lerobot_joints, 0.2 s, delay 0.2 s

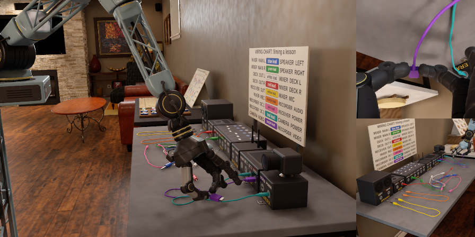R joints 46 58 -1 96 -41 0 -32, 622 -586 66, 30 -32 -90, 87 48 12, 12, tips 0 -21 159, 30 95 176, 0 14 161, -30 95 176. Torso joints 642. Camera 284 -1398 469, 29 94 -20, 95 -30 -3
{"j1.pos": 45.7, "j2.pos": 58.1, "j3.pos": -0.5, "j4.pos": 95.7, "j5.pos": -41.0, "j6.pos": 0.1, "j7.pos": -32.5, "grip.pos": 8, "thumb_x.pos": 0.0, "thumb_y.pos": -21.5, "thumb_z.pos": 159.1, "index_x.pos": 30.3, "index_y.pos": 94.8, "index_z.pos": 176.5, "middle_x.pos": 0.0, "middle_y.pos": 14.2, "middle_z.pos": 161.0, "ring_x.pos": -30.3, "ring_y.pos": 94.7, "ring_z.pos": 176.4, "t1.pos": 641.9}

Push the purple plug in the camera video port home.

{"j1.pos": 61.3, "j2.pos": 62.0, "j3.pos": 20.6, "j4.pos": 92.1, "j5.pos": -51.1, "j6.pos": 6.6, "j7.pos": -54.1, "grip.pos": 0, "thumb_x.pos": 0.0, "thumb_y.pos": -0.6, "thumb_z.pos": 145.0, "index_x.pos": 30.3, "index_y.pos": 94.8, "index_z.pos": 176.5, "middle_x.pos": 0.0, "middle_y.pos": -15.8, "middle_z.pos": 140.0, "ring_x.pos": -30.3, "ring_y.pos": 94.7, "ring_z.pos": 176.5, "t1.pos": 643.2}
